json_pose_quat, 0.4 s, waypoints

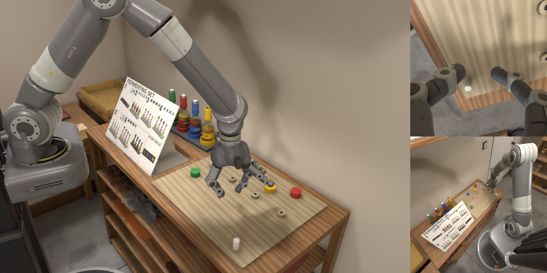R 546 -218 150, 5 -1 -100, 99 -12 5, 34, tips 0 -30 176, 30 124 157, 0 27 178, -30 122 160. Base. Camera 140 -897 796, 37 78 -50, 91 -42 1
{"arm": {"position": [0.546, -0.218, 0.150], "rotation": [0.017, 0.748, 0.663, 0.015], "gripper": 0.034, "thumb": [0.000, -0.030, 0.176], "index": [0.030, 0.124, 0.157], "middle": [0.000, 0.027, 0.178], "ring": [-0.030, 0.122, 0.160]}, "base": [0.000, 0.000, 0.000]}

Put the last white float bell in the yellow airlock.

{"arm": {"position": [0.515, -0.323, 0.108], "rotation": [0.018, 0.739, 0.674, 0.016], "ring": [-0.030, 0.126, 0.155]}}
